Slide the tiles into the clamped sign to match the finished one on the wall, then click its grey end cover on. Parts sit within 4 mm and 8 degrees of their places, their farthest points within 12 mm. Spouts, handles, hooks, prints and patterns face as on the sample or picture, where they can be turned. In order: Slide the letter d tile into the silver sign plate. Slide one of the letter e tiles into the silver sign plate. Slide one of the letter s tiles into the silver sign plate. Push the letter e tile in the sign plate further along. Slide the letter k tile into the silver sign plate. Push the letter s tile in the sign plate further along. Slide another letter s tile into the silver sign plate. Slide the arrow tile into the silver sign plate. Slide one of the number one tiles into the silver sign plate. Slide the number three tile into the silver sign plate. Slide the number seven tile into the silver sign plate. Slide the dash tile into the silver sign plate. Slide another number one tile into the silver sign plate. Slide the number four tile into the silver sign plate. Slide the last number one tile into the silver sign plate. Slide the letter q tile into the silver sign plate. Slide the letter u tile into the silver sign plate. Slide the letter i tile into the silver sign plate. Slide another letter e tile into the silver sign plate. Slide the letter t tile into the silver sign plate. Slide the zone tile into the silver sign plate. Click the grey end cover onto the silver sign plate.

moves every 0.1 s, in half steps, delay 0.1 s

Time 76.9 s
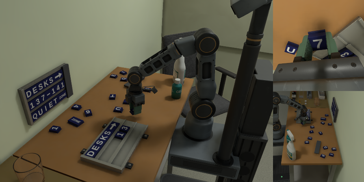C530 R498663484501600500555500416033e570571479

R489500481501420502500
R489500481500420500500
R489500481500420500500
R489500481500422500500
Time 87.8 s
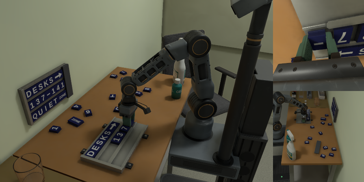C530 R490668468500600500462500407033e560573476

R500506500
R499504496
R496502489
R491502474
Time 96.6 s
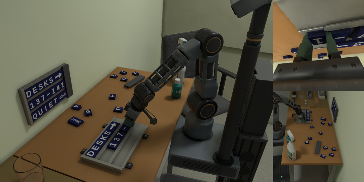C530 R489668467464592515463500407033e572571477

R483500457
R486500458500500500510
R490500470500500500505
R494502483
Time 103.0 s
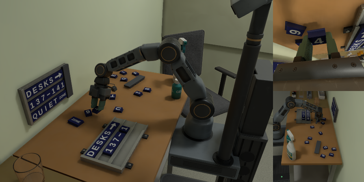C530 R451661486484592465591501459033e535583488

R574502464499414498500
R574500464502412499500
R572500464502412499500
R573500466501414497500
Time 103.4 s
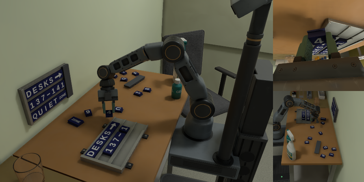C530 R467661478508592462597501523033e539581485

R572502469501414497500
R570500470500416500500
R561504475500428500500
R548510479499442498500
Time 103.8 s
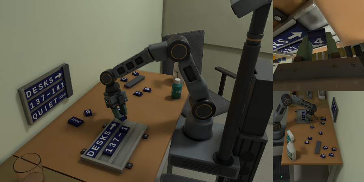C530 R483661471530592475564500577033e544578480

R528514488499462498500
R513516494500482500500
R506512498500494500500
R502506499
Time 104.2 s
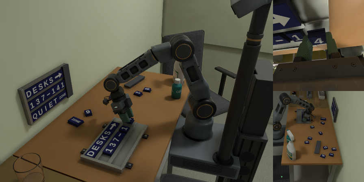C530 R490664468536592485538500593033e545577478

hold
R498502501
hold
hold
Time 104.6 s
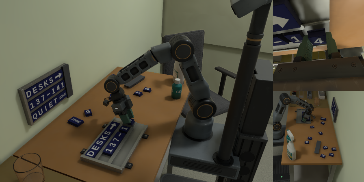C530 R490665468536592485537500593033e545578478

R500502500
R500506500501500502500
R500510500
R500510500
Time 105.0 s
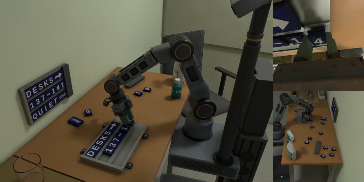C530 R490666468536592486537500593033e545578478

R500508500
R500506500
R499504496
R496500489
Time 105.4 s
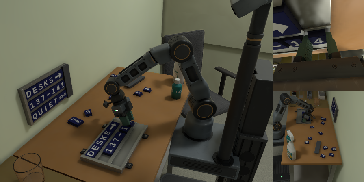C530 R490668468536592486537500593033e544578478

R490500476
R485500463
R482500455
R486500458500500500510
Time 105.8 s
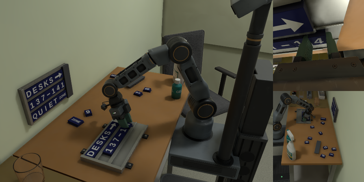C530 R488668462536592486537500593033e542579476

R488500470500500500505
R494500483
hold
R500500500
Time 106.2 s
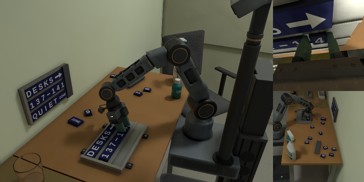C530 R485668457536592486537500593038e540580473

hold
hold
R500500500
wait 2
R500490500
R501480502
R502476506500504500500
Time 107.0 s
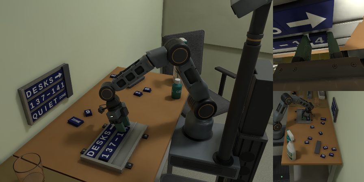C530 R485667457536592486537500593038e540580473

R501474516501510502516
R505478540502526506500
R513482568504542507500
R515490594508556510500
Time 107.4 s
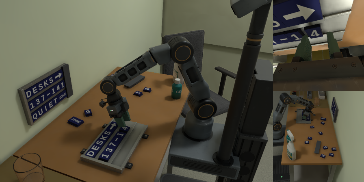C530 R486662461532593483546500589041e545578476

R517498611510566511500
R520502618512572511500
R520502620513572508500
R521502622515574507500
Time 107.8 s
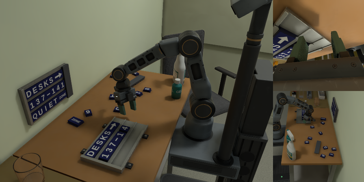C530 R490661483515596478582500558054e556574482

R521504624516574505500
R522504626518572502500
R522504626517572500500
R524502625516574499500
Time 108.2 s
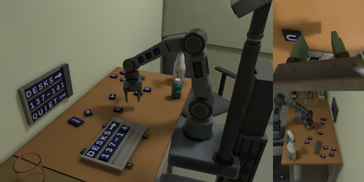C530 R495662510501599485600500506054e561573486

R525504621515572495500
R519508605514562493500
R516512583513548494500
R510514554508532497500
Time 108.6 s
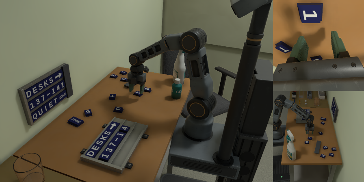C530 R500663535499600496589499455054e560574492

R505514528504516499500
R501512510
R499508503
hold
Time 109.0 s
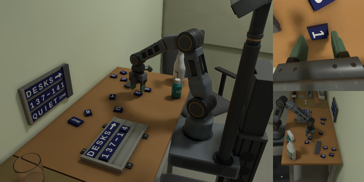C530 R502665542500600499582500442054e558575495

hold
hold
R500504500
R502510499502500499500
R501518497
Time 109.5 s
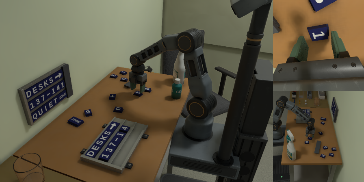C530 R502666542500600500582500442054e558575495

R499522498500500500476
R500518500
R500512500
hold
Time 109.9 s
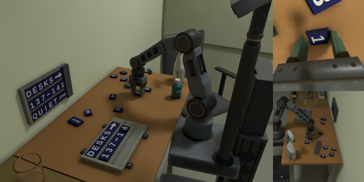C530 R502670542500600500582500442054e556576496

hold
hold
hold
hold
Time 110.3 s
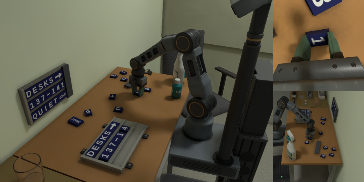C530 R502671542500600500582500442040e556576496

hold
R500488500
R500476500
R501468497500504500500
R499466490500510500500
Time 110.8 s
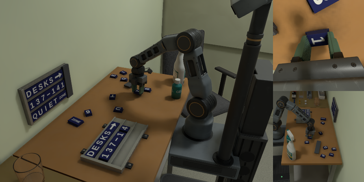C530 R502667542500600500581500442040e557575495

R496470476500526500500
R495478460500546500500
R492488446500562500500
R490496434498574501500
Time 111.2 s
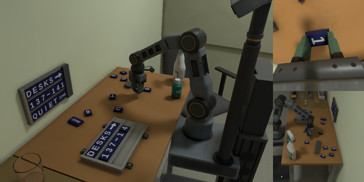C530 R501662535500600501564500423040e560574491

R489500430498580501500
R489500430498580501500
R489500430498580501500
R489498430498582501500
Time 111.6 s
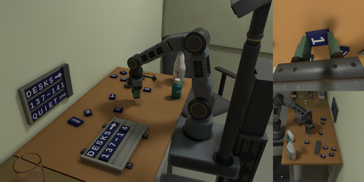C530 R498661520500600501510501401040e564572486

R490500429497582499500
R490500429497582499500
R489500430498580501500
R489500430498580501500
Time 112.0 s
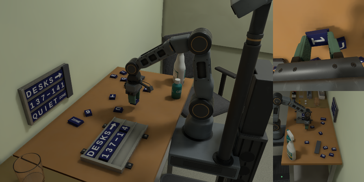C530 R496662505501600500451500413040e566572482

R489500430498582501500
R490500429498582501500
R490500429498582501500
R490500429497582499500
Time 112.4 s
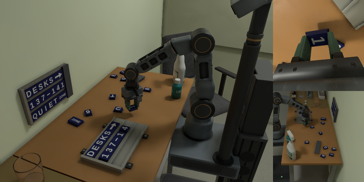C530 R494661490500600500410500457040e567571480

R489500430499580498500
R489502432500578500500
R491506442498568501500
R493510454498556501500
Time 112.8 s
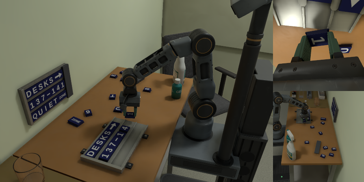C530 R491662475500600500401500514040e565572478

R496514470498536501500
R499516484500518500500
R499512496
R498506501500502500500
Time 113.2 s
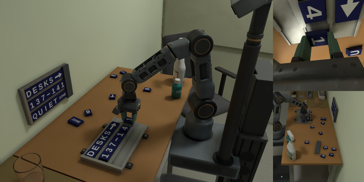C530 R491665469500600500407500537040e563572477

R500502500
hold
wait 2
R498506501
R498510501
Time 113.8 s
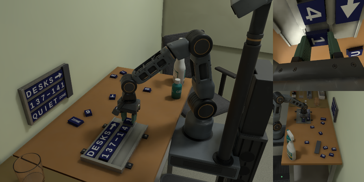C530 R490665469500600500407500537040e562572477

R498510501
R500510500
R500508500
R500506500
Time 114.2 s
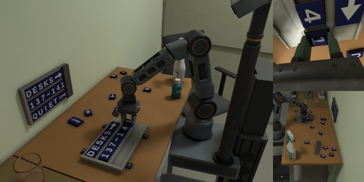C530 R490668469500600500407500537040e561573477

R499502496
R497500491
R493500481
R488500472
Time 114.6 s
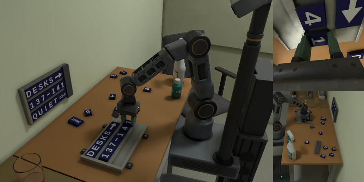C530 R490668468500600500407500537040e560573476

R486500467
R488500466
R492500475498500501500
R495500487498500501510
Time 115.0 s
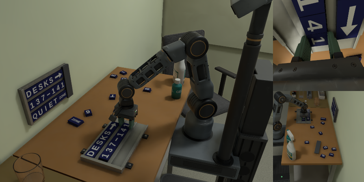C530 R487668462500600500407500537040e557573475

R499500496500500500507
hold
hold
hold
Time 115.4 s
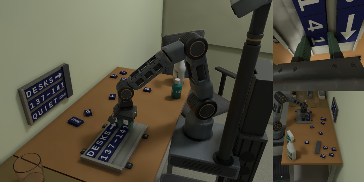C530 R487668460500600500407500537040e556574474

hold
hold
hold
R500492500
R499484503
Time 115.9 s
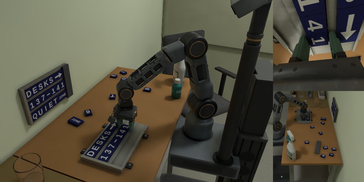C530 R487668460500600500407500537047e556574474

R498478507500496500500
R500478517500492500500
R498482543500484500500
R495486572500472500500
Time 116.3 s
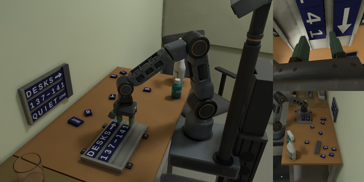C530 R486664463500600500406500533047e558573475

R492492600500462500500
R492496619500454500500
R493500627502450499500
R492502630503450501500
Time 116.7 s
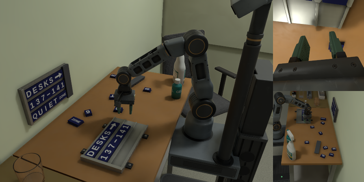C530 R485662485500600499400500503047e559573479

R491502628503450501500
R491500628502450499500
R491500628502450499500
R494502629502450499500
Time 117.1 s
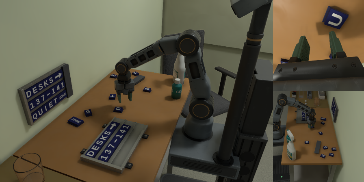C530 R483662513500600499406500466047e555574486

R494502629503450501500
R492502630503450501500
R491502628502450499500
R491502628502450499500
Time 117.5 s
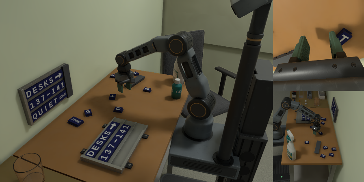C530 R482662540500600499425500434047e548579497

R491500628503450501500
R491502628503450501500
R492502625502450499500
R491504622502452499500
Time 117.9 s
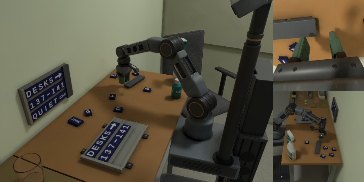C530 R480662568500600499455500411047e541588511

R492508606503458501500
R493512585503466501500
R495514554502478499500
R496514527500490500500
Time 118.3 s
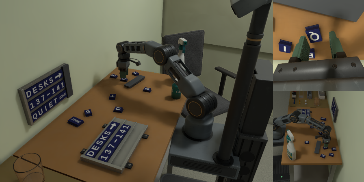C530 R479664589500600500482500402047e535603525

R499510509
R499506503
hold
hold
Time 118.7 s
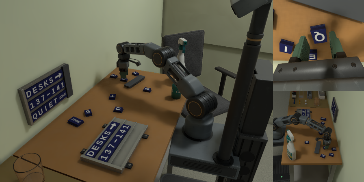C530 R479666591500600500485500401047e534607528

hold
R499506498502498499500
R497514497
R497524497500498500500
R497530499500498500477
